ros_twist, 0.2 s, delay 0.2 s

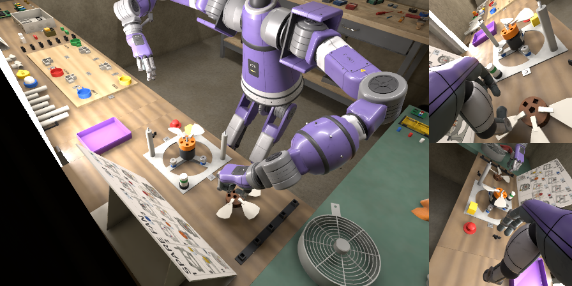R 362 -259 194, 0 0 -100, 28 96 0, 70, tips 15 4 125, 24 89 125, 6 89 125, -10 40 66. L 463 289 86, 2 -7 -100, -23 97 -7, 10, tips 17 -29 107, 18 -65 108, 6 -43 74, -10 -40 66. Base. Camera 841 566 727, -52 -49 -70, -72 70 4

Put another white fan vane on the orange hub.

right_twist: {linear: {x: 0.000, y: 0.000, z: 0.000}, angular: {x: 0.00, y: 0.00, z: 0.00}}
right_gripper: {position: 0.070}
right_thumb: {thumb_x: 0.000, thumb_y: 0.000, thumb_z: 0.000}
right_index: {index_x: 0.000, index_y: 0.000, index_z: 0.000}
right_middle: {middle_x: 0.000, middle_y: 0.000, middle_z: 0.000}
right_ring: {ring_x: 0.000, ring_y: 0.000, ring_z: 0.000}
left_twist: {linear: {x: -0.001, y: 0.000, z: -0.039}, angular: {x: -0.01, y: 0.01, z: 0.04}}
left_gripper: {position: 0.010}
left_thumb: {thumb_x: 0.000, thumb_y: 0.000, thumb_z: 0.000}
left_index: {index_x: 0.000, index_y: 0.000, index_z: 0.000}
left_middle: {middle_x: 0.000, middle_y: 0.000, middle_z: 0.000}
left_ring: {ring_x: 0.000, ring_y: 0.000, ring_z: 0.000}
cmd_vel: {linear: {x: 0.000, y: 0.000}, angular: {z: 0.00}}
